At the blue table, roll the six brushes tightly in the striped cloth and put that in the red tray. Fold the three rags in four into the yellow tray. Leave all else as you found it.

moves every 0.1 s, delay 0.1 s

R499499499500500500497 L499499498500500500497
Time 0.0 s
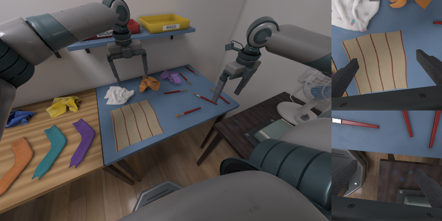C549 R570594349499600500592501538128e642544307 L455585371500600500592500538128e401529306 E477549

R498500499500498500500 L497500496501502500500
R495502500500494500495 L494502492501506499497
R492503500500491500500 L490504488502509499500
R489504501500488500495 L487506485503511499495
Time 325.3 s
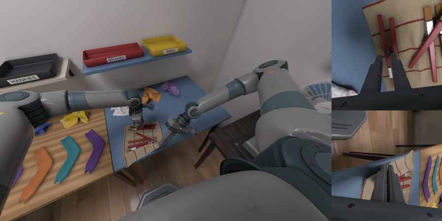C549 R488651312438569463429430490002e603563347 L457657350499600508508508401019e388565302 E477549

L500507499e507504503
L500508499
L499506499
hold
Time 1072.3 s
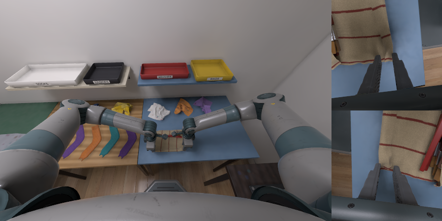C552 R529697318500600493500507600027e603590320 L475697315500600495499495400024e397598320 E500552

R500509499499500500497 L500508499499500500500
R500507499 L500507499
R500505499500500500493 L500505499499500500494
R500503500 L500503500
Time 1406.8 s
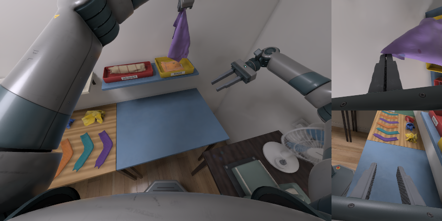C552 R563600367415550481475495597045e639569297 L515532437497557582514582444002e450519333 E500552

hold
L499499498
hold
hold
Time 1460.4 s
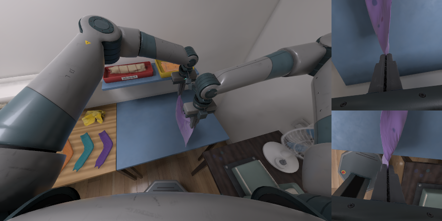C552 R532630322499600499598501520002e612536322 L519629382496598517402499479002e449533337 E500552

R498507497 L496502505504496500500
R497508497 L496504504504497500500
R495512497 L494508501504498500500
R491516496 L491514500504499500500
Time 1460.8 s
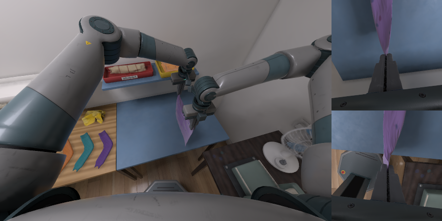C552 R532633321499600499598501520002e611539323 L518630385495598521403501474002e449534337 E500552

R487521496 L486520498504500501500e496505501
R484522496 L483522497504500501500
R483520496501500500500 L483520497504500501500
R484516496 L484516496503500500500
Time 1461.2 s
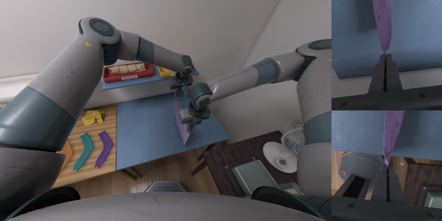C552 R528640320500600499598501520002e607544326 L514637385494596526404501474002e447535337 E500552

R485513495 L485514495503500500500
R485512495 L485512495503500501500
R484512495 L484512496503500501500
R483512496e481510509 L483511496
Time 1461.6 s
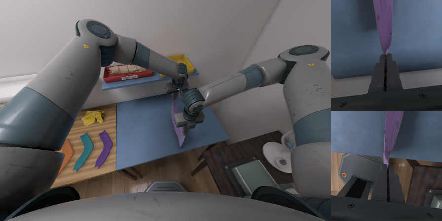C552 R523646319500600500598500520002e601549329 L509643384494595530404502474002e444536338 E500552

R482512496e478509509 L481512495502500500500
R479513495 L479513495
R477515494 L477515494
R476515493 L477515494501500500500e481513502
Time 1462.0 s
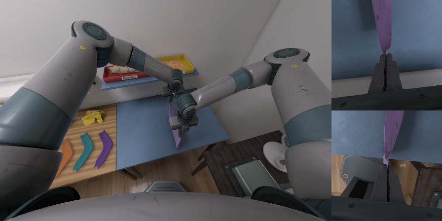C552 R516650318500600500598500520002e593552332 L503647382493594532404502474002e439537338 E500552

R476515494 L476515494e477518502
R477515493 L476515494e476517501
R477515494 L477514494e479514500
R478514494 L478513494
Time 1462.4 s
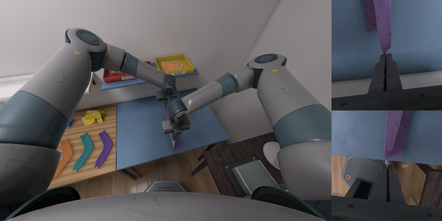C552 R508656316500600500598500520002e584558335 L495653381493594533404502474002e431542338 E500552

R479512494 L479513495
R480512495 L480512495e480515499
R480512495 L481512495e479521499
R480512495 L480511495e479520498
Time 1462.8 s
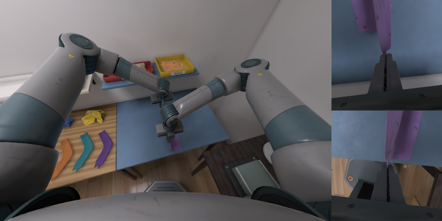C552 R501661314500600499598500520002e575563337 L487658379493594533404502474002e425545338 E500552

R480512494 L479512495
R480512494 L479512494
R479511495 L479511494
R478513494 L478513494
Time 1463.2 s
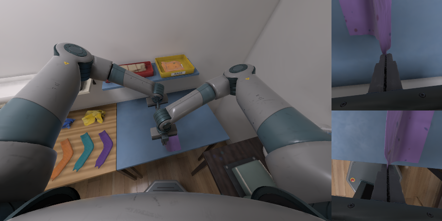C552 R493666313500600500598500520002e568568337 L480663378493594533404502474002e417551337 E500552

R477513494 L477514494e479515495
R477513494 L476514494e475521493
R477513494 L477513494e477520493
R479512494 L479511495e482514494
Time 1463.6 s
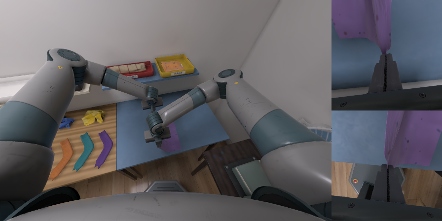C552 R485671311500600499598500520002e559573337 L472668376493594533404502474002e409555335 E500552

R481512494 L481511495
R483510495 L483509495
R485509496 L484509495
R486508496 L486508496
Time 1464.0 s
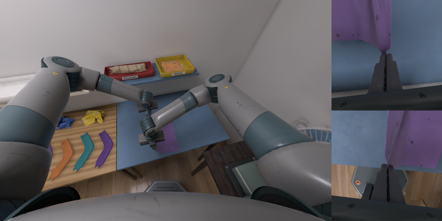C552 R478676309500600500598500520002e552578336 L464673375493594533404502474002e403559333 E500552

R488506496 L488507497
R490505497 L491505497
L495502498
hold
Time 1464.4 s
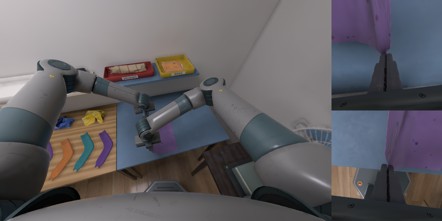C552 R473679308500600500598500520002e547581334 L460676374493594533404503474002e399561332 E500552

hold
L501499499
hold
hold
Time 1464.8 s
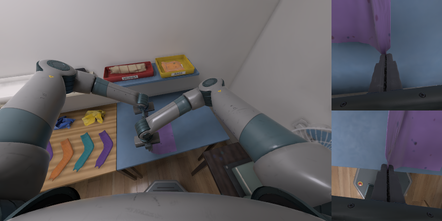C552 R472679308500600500598500520002e546581334 L459676374493594533404502474002e399561332 E500552

hold
L502499499
R502499499 L503499499
R503499499
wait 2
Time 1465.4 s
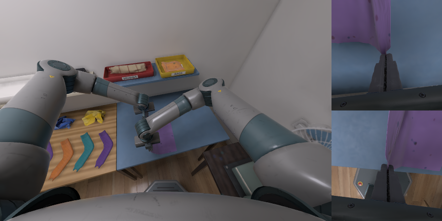C552 R473679308500600500598500520002e547581334 L459676374493594533404502474002e399561332 E500552

hold
R507499500500500502500e510497502 L508498500500502502500
R514499502499500504500 L517498502500503504500
R521498503499501506500 L526498504500505505500
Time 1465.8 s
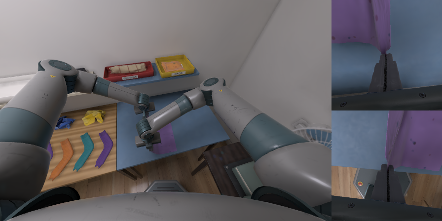C552 R474679309499600500598501520002e548581335 L461676374493594533403501475002e400561332 E500552

R525498503498501507500 L531498505499505506500
R526498503498501508500 L532497505499505506500
R525499503498501508500 L530498504499504506500
R522499503498501509500 L527499503499503506500
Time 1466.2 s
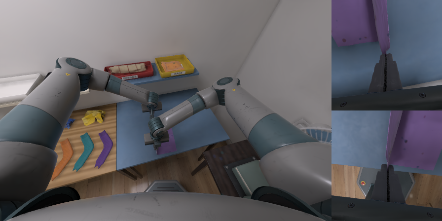C552 R482679310490599498598510519002e561581335 L471675376488594532402494481002e411561336 E500552

R520501502498501510500e548502492 L524500503499502506500
R519502502498501511500e549502490 L522502503498501506500
R519503502498501512500 L522504502498501506500
R518504502498501513500 L521505502498501506500
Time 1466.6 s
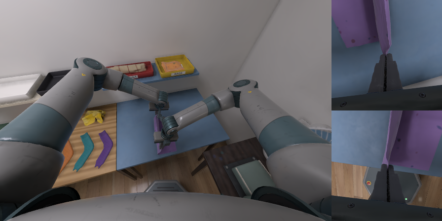C552 R490679311477597496596523517002e579582332 L480676377481593531402486483002e425562338 E500552

R517505502498501513500 L520506502498501506500
R516506502498501512500 L519507502498500506500
R516508502498500512500 L518508502498500506500
R515509502498500512500 L517510502497500506500
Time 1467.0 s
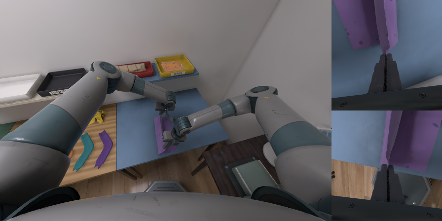C552 R496681313462592494591538515002e595585326 L487679379474593528404478484002e436566338 E500552

R515511501498501511500 L517512502497500506500e537517494
R514512501498501511500 L516513502497500505500
R513513501498500510500 L516514502497500505500e532526490
R512514500498500510500 L515515502496499505500e531533487
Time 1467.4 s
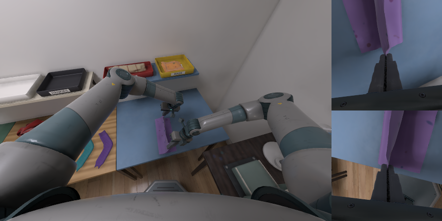C552 R501686313450586491585551514002e608587319 L493684380468592524406470485002e449572336 E500552

R512514501498500510500 L514517501495499505500
R511513501499500509500 L512516501496499504500
R510511501499500507500 L510514501497499504500
R505507500e502499499 Le520520488
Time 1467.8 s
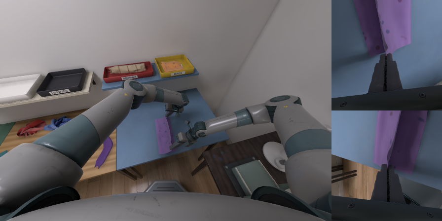C552 R506691314439579490578561513002e613587315 L498690381462591518408464486002e460582332 E500552

L501503499
L499499499500500500500
L498499499
R499499498
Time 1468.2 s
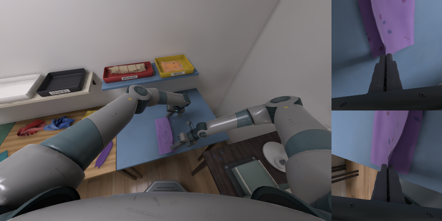C552 R507693315438578489577563512002e614588314 L499692381460590516408462486002e465587329 E500552

hold
hold
hold
R498498498 L498499498
R497498497 L497498498
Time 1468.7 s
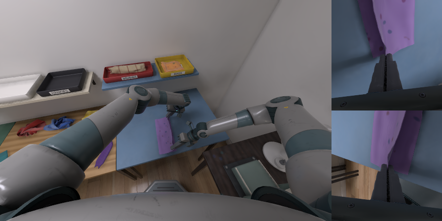C552 R507693315438578489577563512002e614588314 L499692381460590516409462486002e465587329 E500552

hold
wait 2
L499499499
hold
hold
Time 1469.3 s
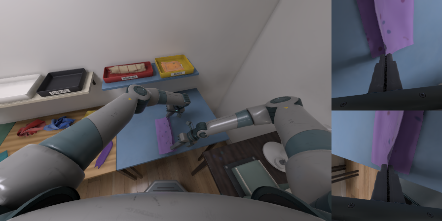C552 R507692314438578489577563512002e614588314 L499692381460590516409462486002e464587329 E500552

hold
R500503499500500502500 L501504499
R502507499500500503500e500503499 L503508500
R504511500500500504500e503509494 L505513500499500501500
R505512500499500504500e507515488 L507514501
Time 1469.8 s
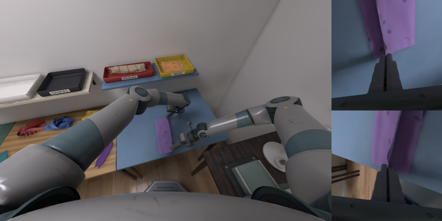C552 R507694315437577489576564512002e614588314 L499693381460590516409462486002e466588328 E500552

R505511500499500504500e508517485 L507514501499500501500
R503508500500501503500e508517485 L505511501500500501500e527522479
R501504499e506512489 L502506499
Re503507494 L499503498
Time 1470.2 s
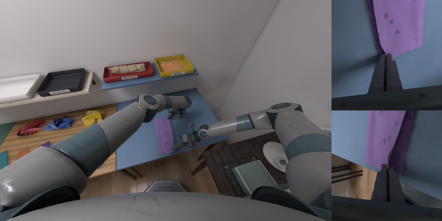C552 R509698315433573489573568511002e617593309 L502698382459590514409461486002e475595322 E500552

hold
L498499498
hold
hold
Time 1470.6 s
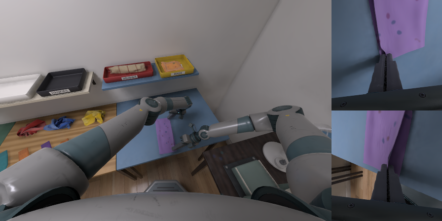C552 R509698315433573489572568511002e618595308 L502700382459590515409461486002e476597320 E500552

R499499498
R499499498500500501510 L498498498500500500510
R498499498500500500507 L498498498500500500507
R497498498500499500507 L497498498500500500512
R495496498
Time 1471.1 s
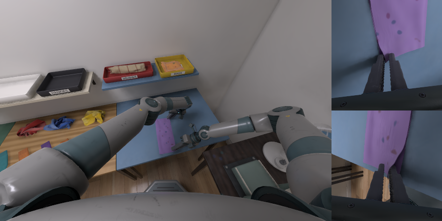C552 R510698315432573489572568511009e618595308 L502699382459590515409460486007e476597321 E500552

R495495498 L497497498
R498494499 L499496498
R502492499 L501495498
R507490500 L505494498
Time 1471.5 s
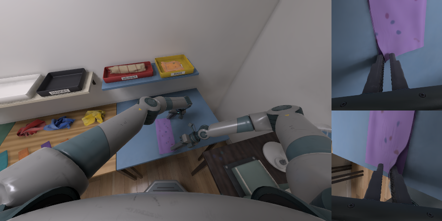C552 R508697315433573489572568512016e617594308 L502699382459590515409460486014e475596321 E500552

R511489500e510491496 L508492498
R512489501e511492495 L510492498
R511490501 L508493498
R507493500 L505495498
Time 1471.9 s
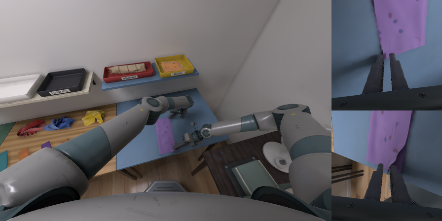C552 R512694316433573489572568512016e621591307 L505697382459590514409460486014e478596320 E500552

hold
R500498499
hold
hold
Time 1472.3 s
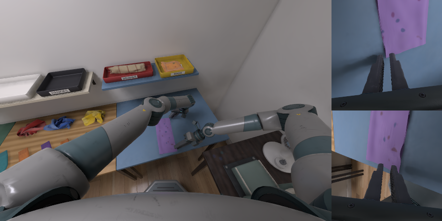C552 R514692316433573489572568512016e623590306 L506696382459590514409460486014e480595319 E500552

hold
hold
hold
L498498497
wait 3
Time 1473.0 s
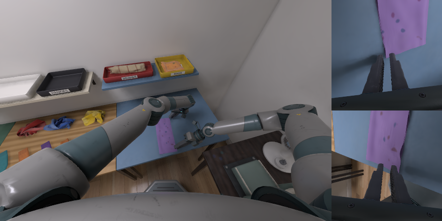C552 R514692316433573489572568512016e623590306 L506696382459590514409460486014e480595319 E500552

R500495499502498497500 L497493497501497497500
R502492501503496494503e497488509 L495488495502495494504
R504488504505494492500e495481513 L493482495502492492500
R504487504506492490500e493481514 L492481493502491490505
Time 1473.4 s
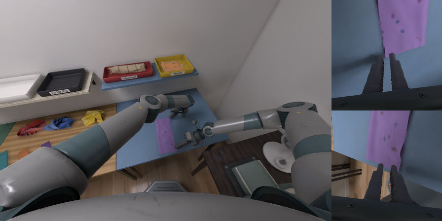C552 R514691317435575489574566514019e622588308 L506695382461591515409463483015e473593323 E500552

R504486505507491490500e492479515 L492481492502489489500
R504487505508490490503 L492482491502488489500
R503490506508490491500 L491485490501487490500
R501491507508489492500 L490488489500487490505
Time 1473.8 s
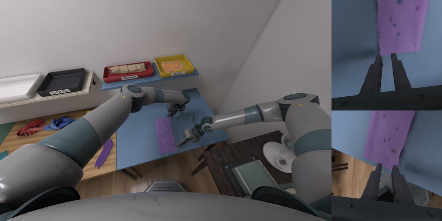C552 R517687318445583489579555527022e620581312 L504689379471595513408476470020e457586331 E500552

R500493509508488493500 L488490488500485490500
R498493510509486493505 L487491487500484489503
R498493510510485494500 L486491485499483489500
R497493511510484494503 L486491484499483489503e458497501
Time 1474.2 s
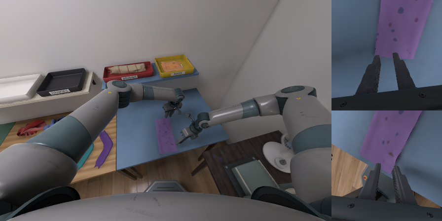C552 R517684322455589490578544544027e616576317 L500685375481598510412488454028e443584334 E500552

R498493512510484494500 L485492483498482489500e460498500
R497494513509484495503 L485493483498482489503
R498495513509484495500e484492511 L485494483498481490500
R497496513509483496503e487497508 L486495483498481491500
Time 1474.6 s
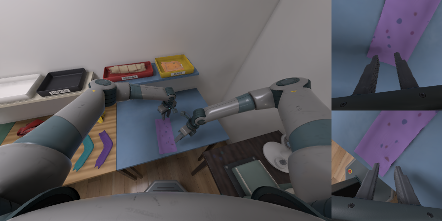C552 R517682326463593493570532564033e610571322 L495682370493600505424498435034e427582334 E500552

R497497513508483496500e487496508 L487496483498482492500
R497498513507483496500e485495509 L488498483498482493504
R496498513507483496500e482491511 L490498484499482494500
R495500513506483497504 L491499484498482495500
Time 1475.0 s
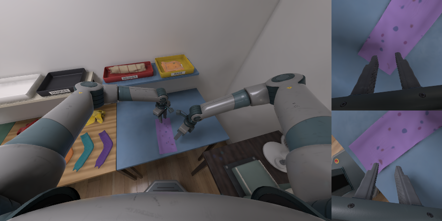C552 R516681332469595495555522580036e606569325 L491681364503600503441504419038e414584332 E500552

R494500513506482497500 L492500483498482496500
R493501513505482497500 L492501482498481496504
R492501514506481497500e482500508 L492501482498480496500
R491501514505480497504e484505506 L492501481497480496500
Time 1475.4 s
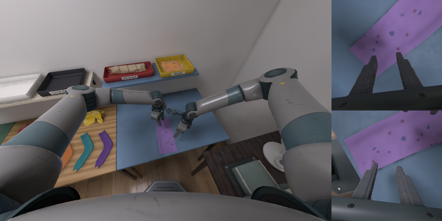C552 R514682337474596496536514592040e599567329 L488681358508600502462505408042e407586329 E500552

R490502514505480497500e485507505 L493502481497480496500
R490501513505481497500e481502507 L494502482498481496504
R490502512505482498500e481499507 L494502483498481497500
R491502512504483498503 L494502483498483497500
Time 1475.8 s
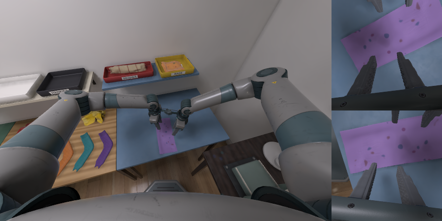C552 R511682342478598496513507599044e593568331 L485682352513599502486504401046e399589325 E500552

R492502511504484498500 L495502484497484497500
R493501510503486498500 L496502486498486498500
R494500508503488498500 L497501489498488498500
R495500506502491499500 L498500491499491498503
